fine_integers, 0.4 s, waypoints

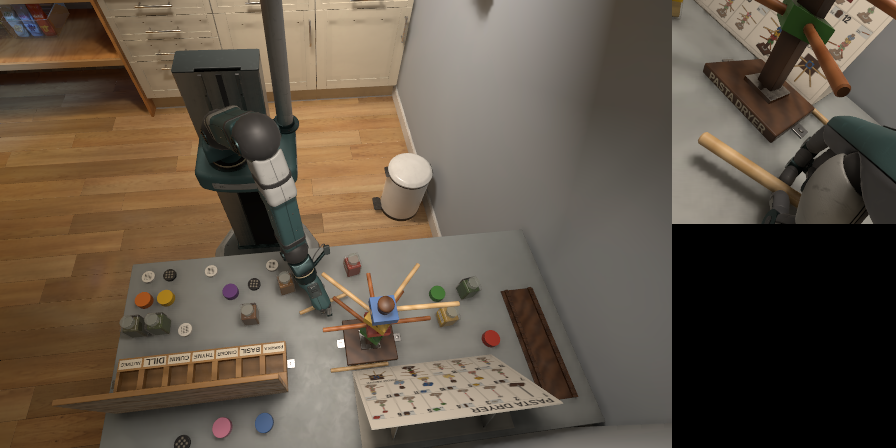R 484 265 21, -5 16 -99, 96 28 0, 1, tips 18 34 106, 18 57 108, 7 44 65. Base. Camera 841 231 1115, -51 7 -86, 9 100 3
48429,26493,2097,-17959,-24022,-1500,112,1771,3436,10602,1838,5694,10833,655,4401,6454,0,0,0

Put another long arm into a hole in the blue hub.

50237,23500,4685,-18669,-23690,-1406,0,1780,3591,10528,1886,5378,10693,655,4440,6611,-1,0,0
